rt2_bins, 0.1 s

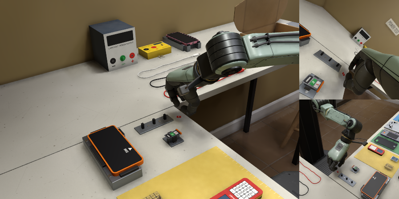R 539 -213 29, -7 -13 -99, 5 -99 13, 3, tips 22 40 129, 24 73 131, 8 52 89, -13 48 80. Camera 893 336 461, -36 -77 -52, -89 46 -6

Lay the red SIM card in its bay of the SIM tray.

0 127 129 128 131 122 115 247 128 128 128 128 127 128 128 128 128 128 128 128
